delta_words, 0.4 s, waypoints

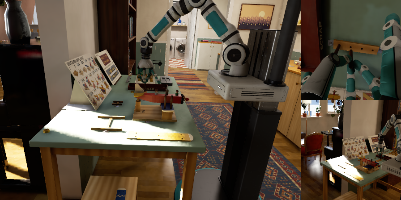R -22 351 1368, 0 100 0, -71 0 -71, 6, tips 0 -11 146, 100 -32 140, 7 9 146, -6 9 147, -100 -33 140. Base. Camera 455, 1 34 94, 100 -4 0

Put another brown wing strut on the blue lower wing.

R right 66 up 42 near 133 tipaway 0 close 6t500506497i501500500m496496498r504495497l500500500 B500500500
